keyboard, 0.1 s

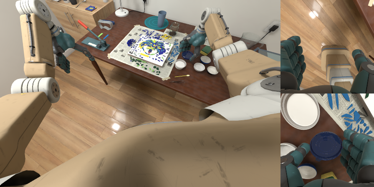R 400 549 648, 0 100 3, -31 -3 95, 89, tips 0 -62 180, 43 53 183, 14 53 183, -14 53 183, -43 53 183. L -404 457 460, 8 100 -1, 93 -7 36, 139, tips 0 85 181, 43 -80 184, 14 -80 184, -14 -80 184, -43 -80 184. Camera 612, 0 90 44, 100 0 0

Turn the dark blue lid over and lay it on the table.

R> a9 r8 s1 e2 j1 x15 L> d10 r2 w2 q1 l3 x13 thumb 0 -2 1 index 0 -4 0 middle 0 -4 0 ring 0 -4 0 little 0 -4 0
